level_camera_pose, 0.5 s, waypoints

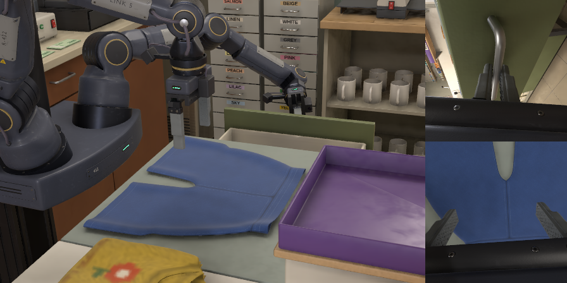R -59 460 1107, 0 100 0, 39 0 92, 110. L 223 684 1640, -2 32 -95, 13 94 32, 10. Base. Camera 760, -2 40 92, 100 4 0
R485615527500600500539500592110 L556671660498532405513594532010 B500500500

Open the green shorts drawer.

L557671664498532405513594532000
